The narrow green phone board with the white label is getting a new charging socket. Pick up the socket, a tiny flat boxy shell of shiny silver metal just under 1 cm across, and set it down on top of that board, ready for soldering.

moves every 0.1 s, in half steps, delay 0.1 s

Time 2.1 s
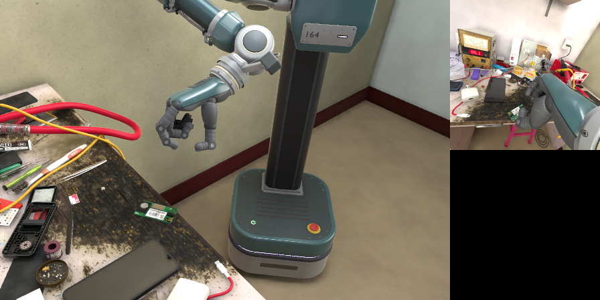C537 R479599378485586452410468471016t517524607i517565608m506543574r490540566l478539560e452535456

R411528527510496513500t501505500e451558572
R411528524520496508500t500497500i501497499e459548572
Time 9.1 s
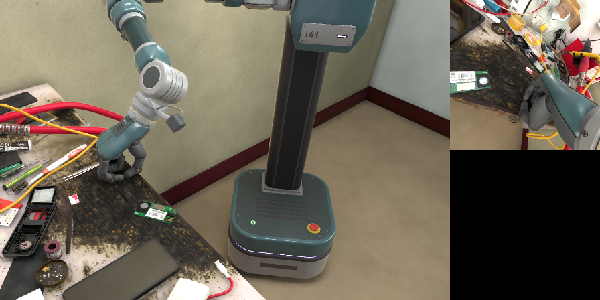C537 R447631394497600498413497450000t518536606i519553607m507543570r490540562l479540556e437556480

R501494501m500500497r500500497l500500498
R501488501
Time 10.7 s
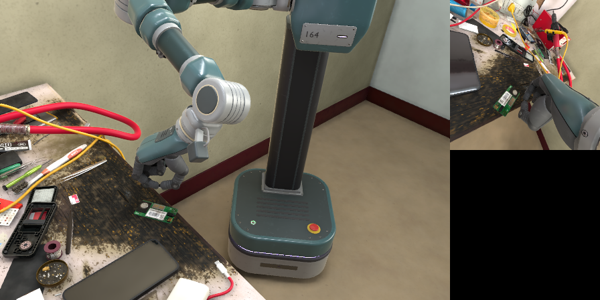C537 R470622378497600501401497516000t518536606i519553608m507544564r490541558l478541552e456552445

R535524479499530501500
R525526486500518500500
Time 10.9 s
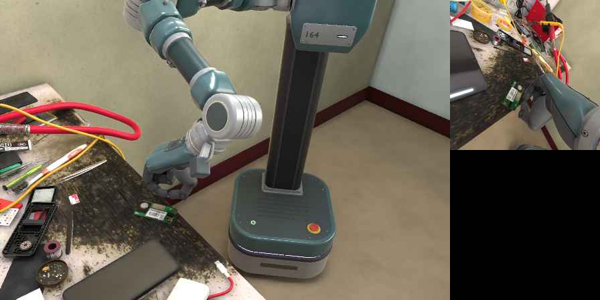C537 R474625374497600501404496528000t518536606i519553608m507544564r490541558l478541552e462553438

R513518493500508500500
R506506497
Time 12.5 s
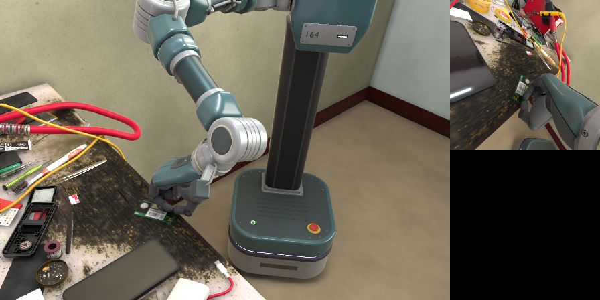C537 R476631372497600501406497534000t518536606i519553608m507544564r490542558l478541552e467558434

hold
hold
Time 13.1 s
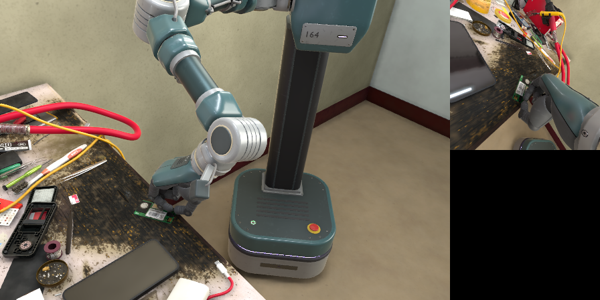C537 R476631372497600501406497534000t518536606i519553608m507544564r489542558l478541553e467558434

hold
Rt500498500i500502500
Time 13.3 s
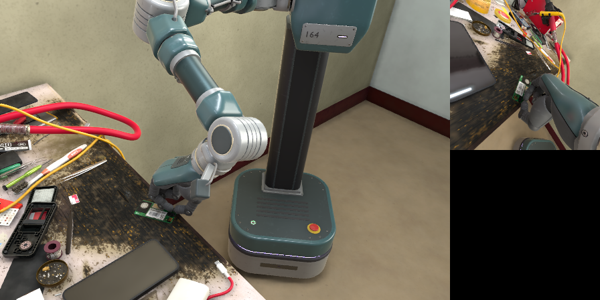C537 R476631373497600501406497534000t518536606i519553608m507544564r489542558l478541553e467558434

Rt500495501i499507500m500499503r500500502l500500502
Rt500497500i499507500m500500506r500500503
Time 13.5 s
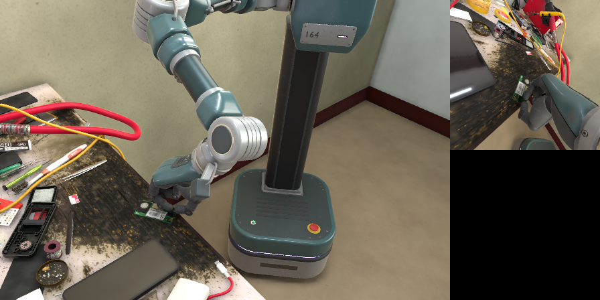C537 R476631373497600501406497534000t518535606i519554608m507544564r489542558l478541553e467557434

R501494501m500499507r500500504l501497504
R501484501m500500506r500501503l500499503
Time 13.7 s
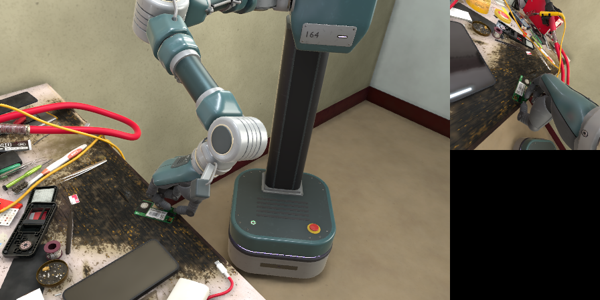C537 R476630373497600501406497534005t518532606i518560608m507544569r490542560l478541554e467557434

R503462506494500503500r501498504
R506444511487500504500m499500502r500498504l500500502
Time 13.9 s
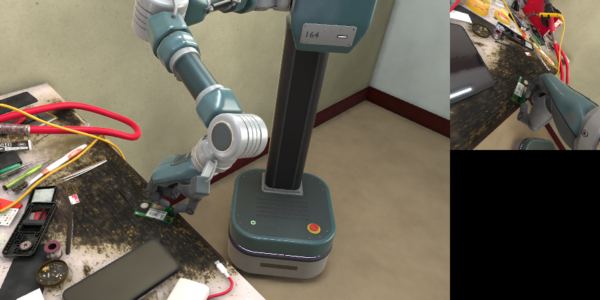C537 R476628373497600501406497534005t518532606i518561608m507543572r490542562l478540557e467557434

R507442518479500504500r500498503l501500502
R509448523473500507500m500500501
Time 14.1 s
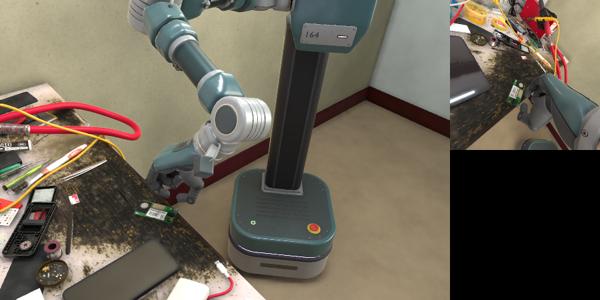C537 R476622374495600494406497534005t518532606i518561608m506543573r490540565l478540558e464554436

R509454525470500507500r500500501l501500501
R510458524469498509500e475470531
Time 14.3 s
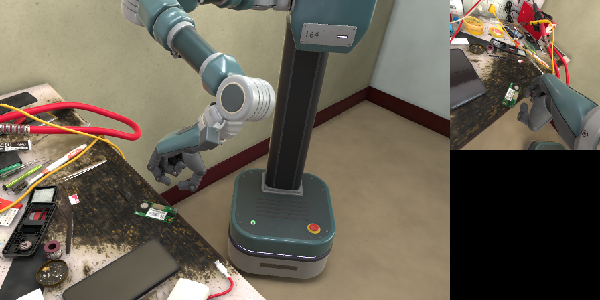C537 R477616376492598484406498534005t518532606i518561608m506543574r490540566l479540559e461551440

R510460527469500509500l500499501e479464530
R511458531472500509500e480472528
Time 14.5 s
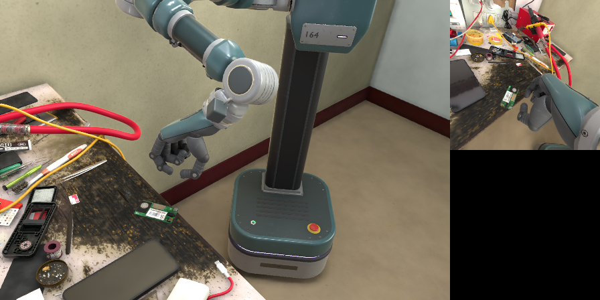C537 R478612378489595472406499534005t518532606i518561608m507543574r490540566l479540559e458548443

R511460534476500507500
R511464531480500506500
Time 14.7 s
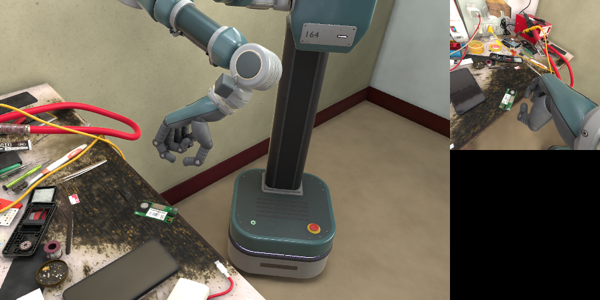C537 R479607381486592462406500534005t518532606i518561608m507543574r490540566l478539560e456544446

R507478518489500503500
R504490507
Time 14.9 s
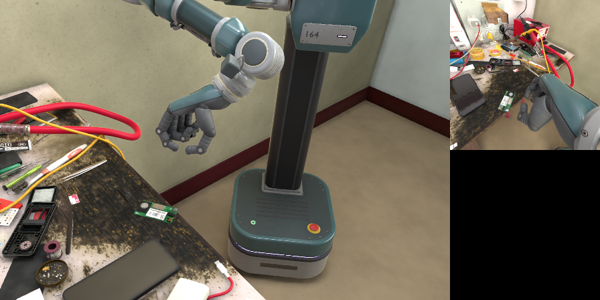C537 R480604384485589456406501534005t518532606i518561608m507543574r490540566l478539560e454543449

hold
hold
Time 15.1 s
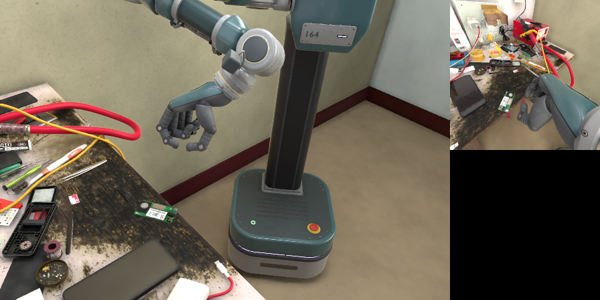C537 R480603384485588456406501534005t518532606i518561608m507543574r490540566l478539560e453543450

hold
hold
hold
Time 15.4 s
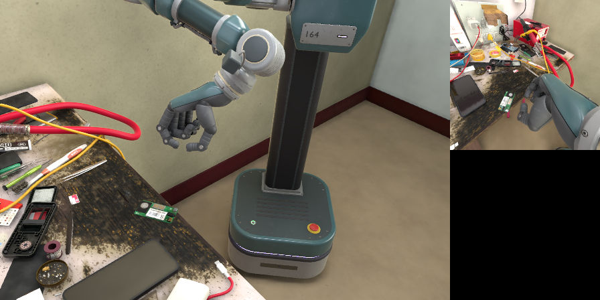C537 R480603384485588456406501534005t518532606i518561608m507543574r490540566l478539560e453543450

hold
hold
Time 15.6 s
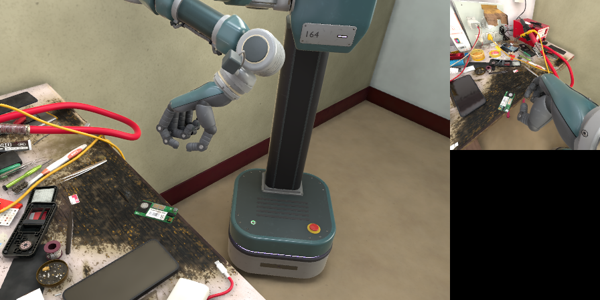C537 R480603384485588456406501534005t518532606i518561608m507543574r490540566l478539560e453543450

hold
hold
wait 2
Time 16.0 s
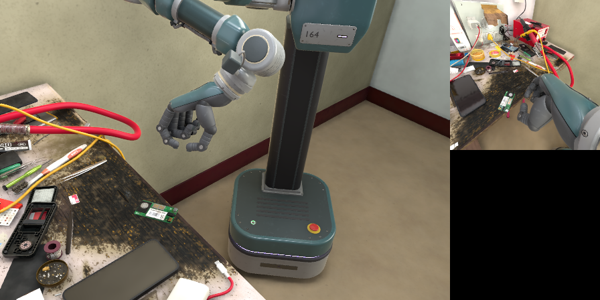C537 R480603384485588456406501534005t518532606i518561608m507543574r490540566l478539560e453543450

hold
hold
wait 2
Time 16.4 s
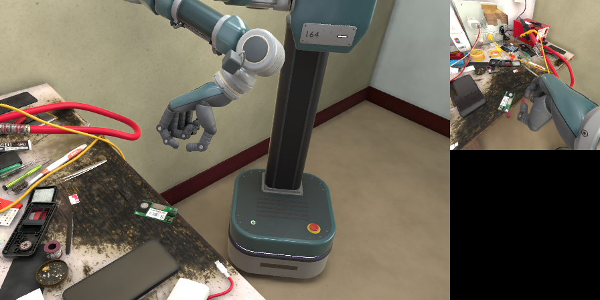C537 R480603384485588456406501534005t518532606i518561608m507543574r490540566l478539560e453543450

done
